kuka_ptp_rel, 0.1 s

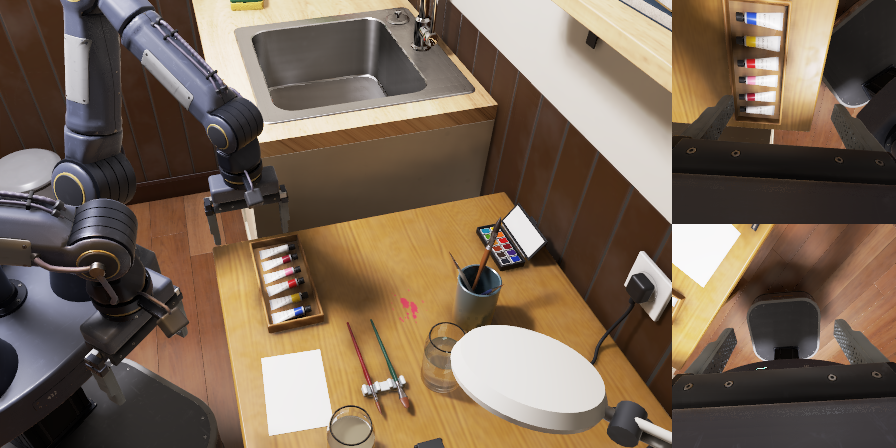R joints -40 26 -6 94 -15 72 39, 404 -28 224, 0 0 -100, 0 -100 0, 110. L joints 5 0 -2 121 -24 58 -40, 327 294 157, 1 0 -100, -71 -71 0, 110. Torso joints 426. Camera 856 -296 897, -37 63 -68, 86 50 -1

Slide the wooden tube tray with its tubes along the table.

END
